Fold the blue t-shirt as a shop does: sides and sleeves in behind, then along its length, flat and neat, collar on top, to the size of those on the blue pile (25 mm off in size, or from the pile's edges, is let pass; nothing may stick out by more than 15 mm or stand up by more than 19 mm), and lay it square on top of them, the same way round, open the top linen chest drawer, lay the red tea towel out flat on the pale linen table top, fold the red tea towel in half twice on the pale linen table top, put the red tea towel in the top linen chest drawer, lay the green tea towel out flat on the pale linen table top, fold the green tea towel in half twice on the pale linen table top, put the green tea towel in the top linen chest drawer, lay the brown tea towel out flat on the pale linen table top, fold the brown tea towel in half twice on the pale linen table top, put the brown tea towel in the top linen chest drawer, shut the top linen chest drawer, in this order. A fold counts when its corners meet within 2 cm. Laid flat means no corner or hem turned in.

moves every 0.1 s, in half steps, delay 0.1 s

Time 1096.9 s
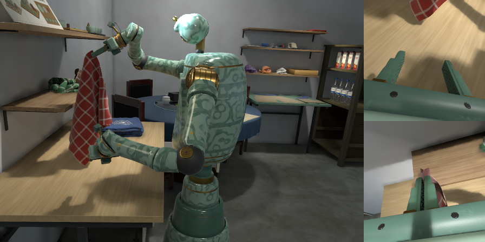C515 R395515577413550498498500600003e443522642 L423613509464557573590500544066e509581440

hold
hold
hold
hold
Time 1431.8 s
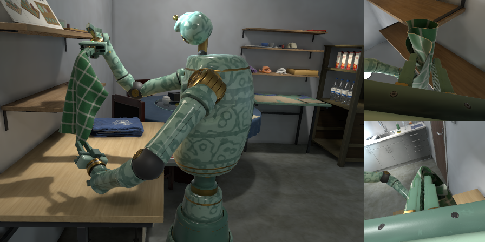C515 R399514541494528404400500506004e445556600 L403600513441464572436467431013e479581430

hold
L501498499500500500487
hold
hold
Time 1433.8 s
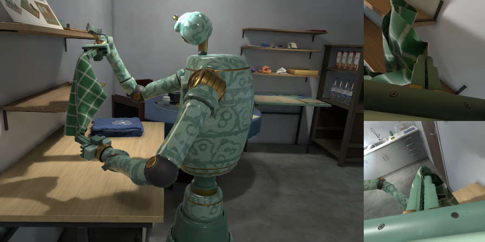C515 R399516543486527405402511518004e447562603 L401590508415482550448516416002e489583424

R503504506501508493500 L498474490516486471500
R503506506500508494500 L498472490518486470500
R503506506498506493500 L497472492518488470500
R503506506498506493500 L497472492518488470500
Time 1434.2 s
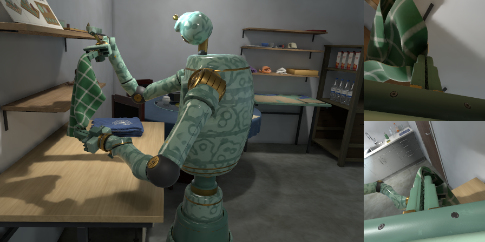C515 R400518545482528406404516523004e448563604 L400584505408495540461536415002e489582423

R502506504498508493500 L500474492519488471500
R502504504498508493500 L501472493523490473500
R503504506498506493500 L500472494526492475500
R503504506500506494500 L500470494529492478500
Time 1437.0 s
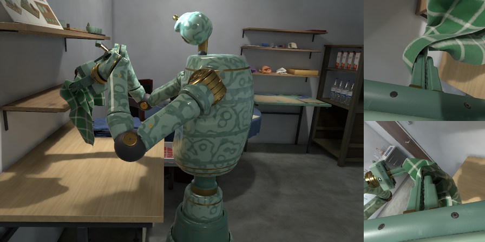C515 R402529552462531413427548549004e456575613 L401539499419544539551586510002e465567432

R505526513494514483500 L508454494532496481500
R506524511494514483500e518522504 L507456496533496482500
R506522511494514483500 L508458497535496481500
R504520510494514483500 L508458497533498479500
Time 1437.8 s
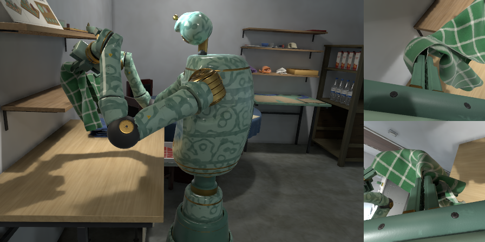C515 R403538557452534419453568556004e463582616 L404522498429543556570553548002e461557430

R503512506494512483500 L507470501535496481500
R500508506494512483500 L507472501533496482500
R500508506494512483512 L507474501531496482500
R500506506495510487500 L506474503522500485500
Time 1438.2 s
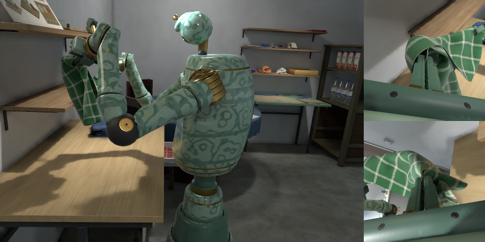C515 R403541558449537422467575557014e464582618 L405517498432538563574530561002e461556429

R502504504497506492516 L507476504515502490500
L509480505511504494500e493496507
R501502501497502497515 L509482508510504493500
R502502504496502496500 L506482511510504493500
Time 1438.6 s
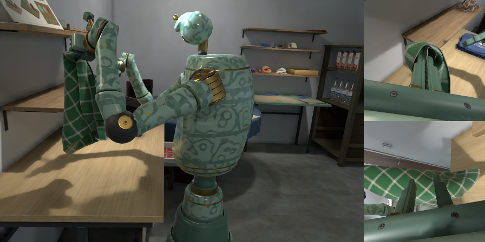C515 R403542559448537423472578556045e465583619 L406512500436536568577519561002e460554430

R502502504497502494515 L506482511510504493500
R502502504497502494500 L507484513510504493500
R500502503496502496500 L506482511510504493500
R500504506491506492500e507512493 L504482510507502496500
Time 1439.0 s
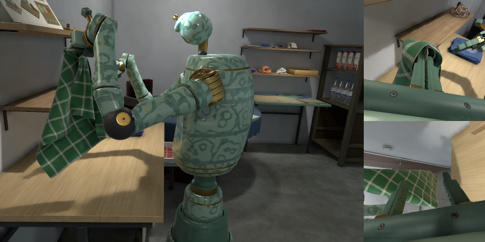C515 R403542560449537423476580554060e466583620 L407509502440535572579511560002e458552431

R502506507487510488500 L504482510506500497500
R503508511483512486500 L506482511503500497500
R506512514481512485500 L506482511
R508516518481514485500 L506482511501500499500
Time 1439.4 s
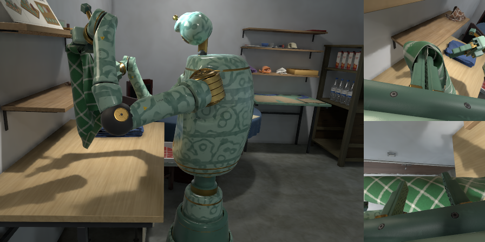C515 R404544562446534423489588546060e469587619 L408505504441534573579508560002e457548432

R508518521483514486500 L506482511503500497500
R511522524483512486500 L505480513503502497500
R511524527483512486500 L505480513503502497500
R513528529483512486500e541528498 L505482513
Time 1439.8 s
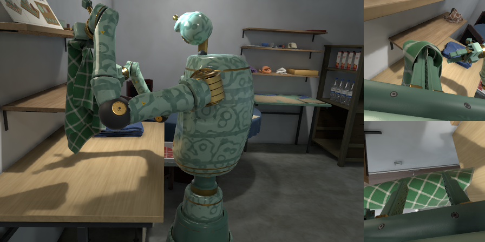C515 R406549567442530424503594535060e477593619 L409501507442534574580505560002e455545433

R515530531484512485500e544528495 L505482513503500497500
R515534534483512483500 L503480514
R515536536481514485500 L505480515503500497500
R517538538483514486500 L505482515
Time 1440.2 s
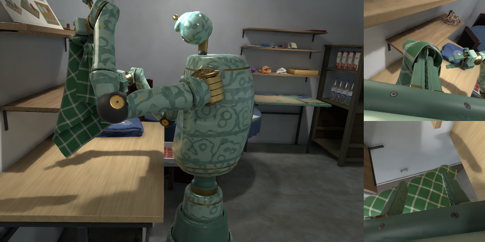C515 R409556574438527426516596521060e487599619 L409498510443534575580503560002e454541435

R518538539483512486500 L505482515503502497500
R517542541484512485500 L503480517e489486517
R518540539484512485500 L502482516503500497500e489488517
R512526525 L502488510
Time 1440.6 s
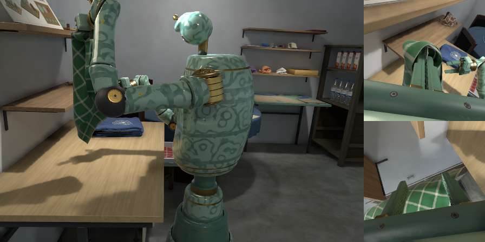C515 R412565583434525429528596507060e499603618 L409494513444534576581500559002e452538438

R504510510497502497500
R500500500
hold
R501498499500500500500
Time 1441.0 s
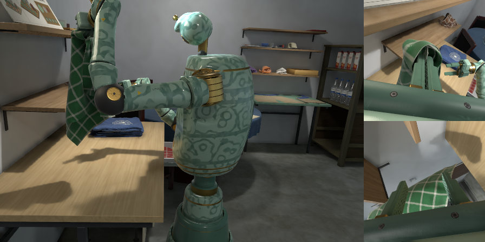C515 R413566584433524430529596506060e500604618 L409493513444534576580500560002e451537438

hold
hold
R500500500
hold
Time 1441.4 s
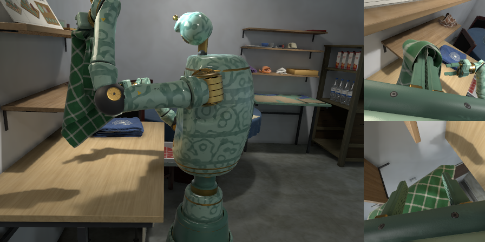C515 R413566584433524430529596505060e500604618 L409494513444534576580500560002e451537438

hold
hold
hold
hold
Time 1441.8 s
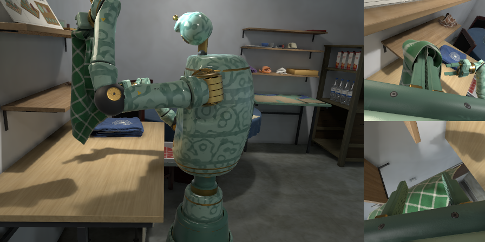C515 R413566584433524430529596505060e500604618 L409494513444534576580500560002e451537438

hold
hold
hold
hold
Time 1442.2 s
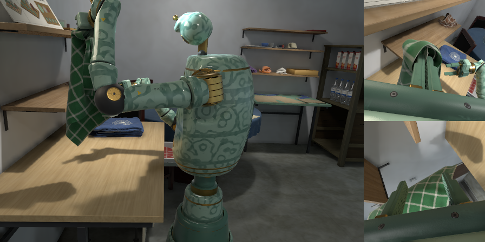C515 R413566584433524430529596505060e500604618 L409494513444534576580500560002e451537438

hold
hold
hold
hold
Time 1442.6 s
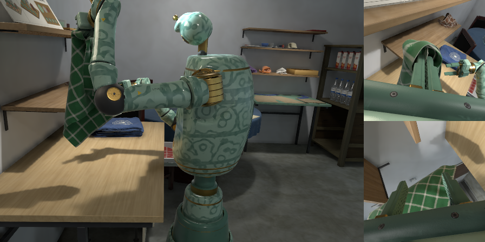C515 R413566584433524430529596505060e500604618 L409494513444534576580500560002e451537438

hold
hold
hold
hold
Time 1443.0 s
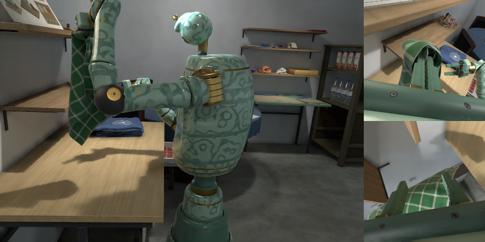C515 R413566584433524430529596505060e500604618 L409494513444534576580500560002e451537438

L497500500 B499500500
L494500500 B497500500
L492498500 B495500500
L492496500 B493500500
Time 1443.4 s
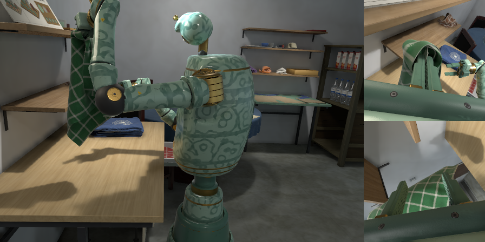C515 R414566584433524430529596505060e502604618 L409494513444534576580500559002e452537439

L486498500 B492500500
L482500499 B491500501
L479500499 B489500501
L476498499 B487500500
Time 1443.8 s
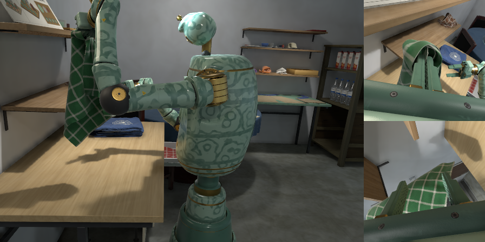C515 R417566584433524430529596506060e505604618 L409494513444534576580500560002e456537440

L477496501 B486500500
L475498501 B486500500
L469500501 B485500501
L467500499 B484500501
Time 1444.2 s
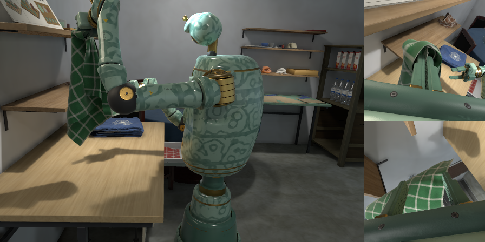C515 R424566584433524430529596506060e511604618 L409494513444535575580500559002e461537443

L470498499 B484499500
L470498499 B483499500
L468498502 B483500501
L469498501e492500523 B483500501
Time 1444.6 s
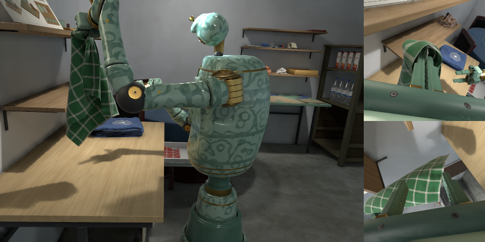C515 R431566584433524429529596506060e518604619 L409494514444535575580500560002e466536446

L469498498501500501500 B483500500
L469498498 B484500500
L472498501 B485500500
L473498499500500500500 B485500501
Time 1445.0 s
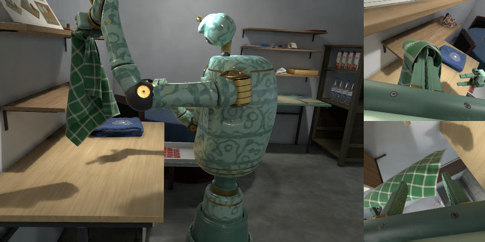C515 R438566584433524429529596506060e525604619 L409493514444534576580500560002e472535450

L472500501 B486500501
L477498501 B487500500
L479500499 B488500500
L482500499 B490500500
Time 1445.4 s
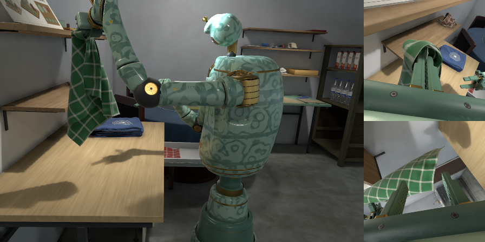C515 R443566584434524429529596506060e531604619 L409494514444534576580500559002e477534453

L484498499 B492500500
L486498500 B493500500
L489500500 B494500501
L494498500 B496500501
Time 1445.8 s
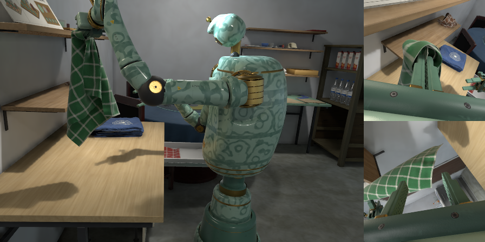C515 R446566584434524429529596506060e534604619 L409494513444534575580500560002e480532455

hold
hold
hold
hold
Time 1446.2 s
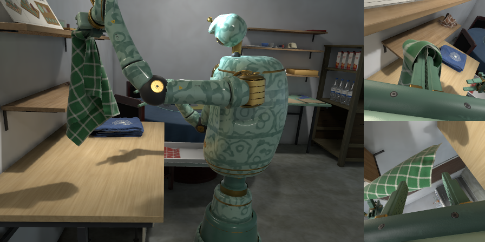C515 R446566584434524429529596506060e534604619 L409494513444534575580500560002e480532455

R500500494493504490500 L500500503500490500500
R497502489485508481497 L496502504500480500500
R495504487481510476500 L494502506500476500500
R494504489480510478500 L493502504500478500500
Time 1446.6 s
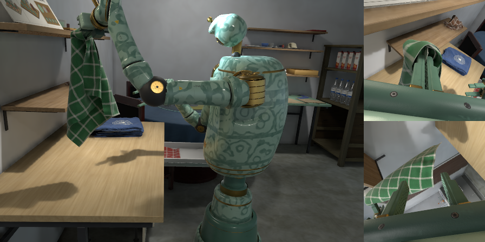C515 R446567582433526430540592496057e534604619 L409494514436534568573500569002e480533455

R495504487480510478500 L493504504500478500500
R494504486481510476500e491502489 L494504503500476500500
R494504486481508476500e491500489 L496502504500476500500
R495504487481508476500e491500492 L496502504501476501500
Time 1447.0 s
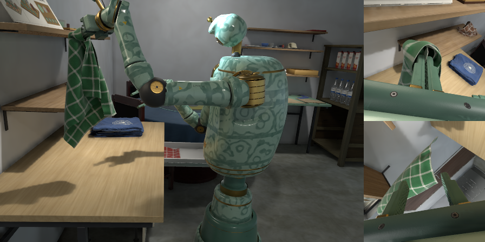C515 R444568579433527431554582480057e532604616 L407495515425534557560500580002e480534455

R495504487481510476500 L494502506500476500500
R495504487482510478497 L494504506500476500500
R495504487482510478500 L496502504500476500500
R495504487481510476500 L496504504500476500500
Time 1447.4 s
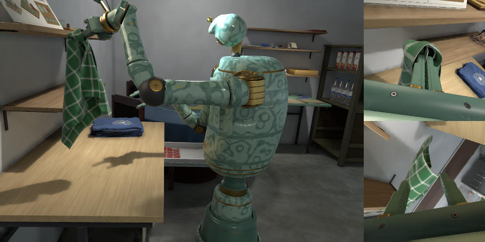C515 R443569577432530433565568465054e531604615 L406496516416534543546500589002e479533457

R495504487481508476500 L496502504500476500500
R495504487481508476500e491500489 L496502504500476500500
R495504487481510476500e493500485 L496502504500476500500
R497504486481510476500e491500486 L497504503500476500500
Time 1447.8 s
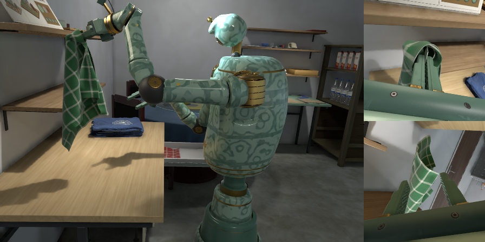C515 R442570574433532433572550452054e529604613 L404496517410534528529500596002e479532461

R495504487481510476500 L497504503500476500500
R495504487481510476497 L497502503499476501500
R495504487482508478500 L497502503499476501500
R495506487482508478500 L497502503500476500500
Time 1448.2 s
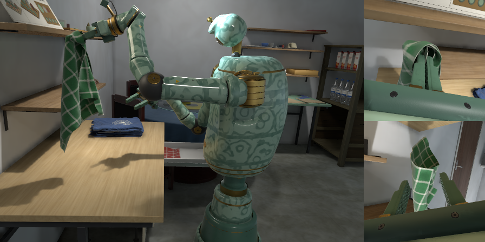C515 R441571571434535433575530441051e527604611 L404497517407534512513500599002e478530467

R495506487481510476500 L499504504500476500500
R495504487481510476500 L499504504500476500500
R495502485481510476500e491500483 L499504504500476500500
R495502487482508478500e491500483 L500502503500478500500
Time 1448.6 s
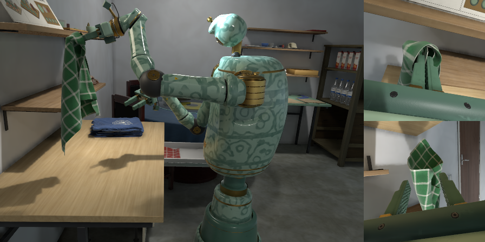C515 R439572568435537433574508433051e525604609 L403498518406534496495500600002e478529474

R498502493490504488500 L500500500500486500500
R500500497496502496500 L500500500500494500500
hold
L503498500
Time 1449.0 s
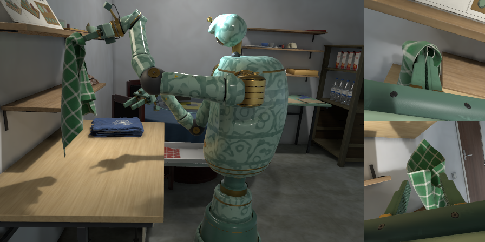C515 R439573567436537433572499431051e525604607 L403499519407534489488500599002e478528477

hold
hold
hold
hold
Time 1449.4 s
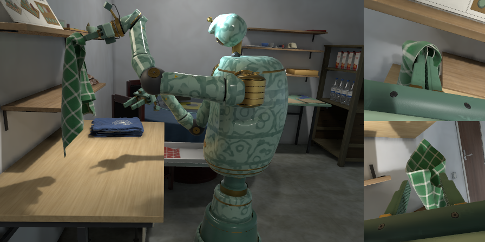C515 R439573567436537433572499431051e525604607 L403499519407534489489500599002e478528477

hold
hold
hold
hold
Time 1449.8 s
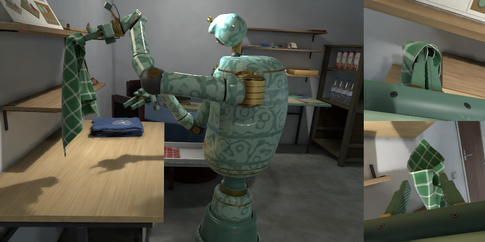C515 R439573567436537433572500431051e525604607 L403499519407534489489500599002e478528477

hold
hold
hold
hold
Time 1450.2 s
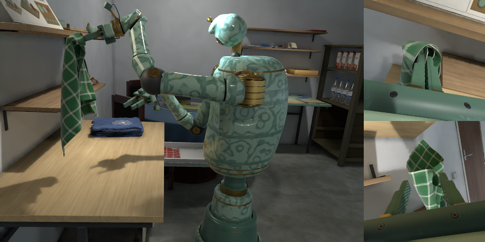C515 R439573567436537433572500431051e525604607 L403499519407534489489500599002e478528477

hold
hold
hold
hold
